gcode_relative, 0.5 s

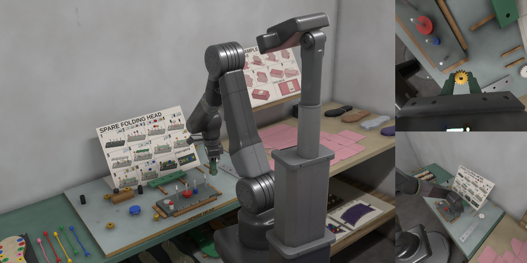R 455 -8 903, 0 0 -100, 97 -25 0, 30. Base. Camera -876 551 1699, 86 -33 -39, -38 -92 -7

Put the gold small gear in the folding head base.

G91 G1 X-30.2 Y83.6 Z28.6 A-0.2 B0.1 C-4.1 S23.2
